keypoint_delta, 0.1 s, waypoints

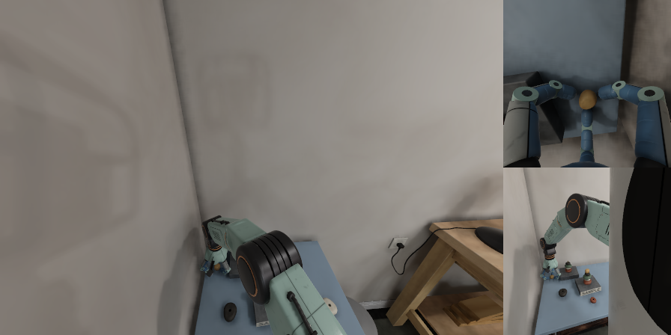R -152 731 474, -4 100 4, -83 -6 56, 36, tips 0 -26 132, 23 13 132, -22 13 132. Base. Camera 1535, 0 44 90, 100 0 0

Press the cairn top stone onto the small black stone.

R500499500496500503505501496t500505500i496498500m504498500 B500500500
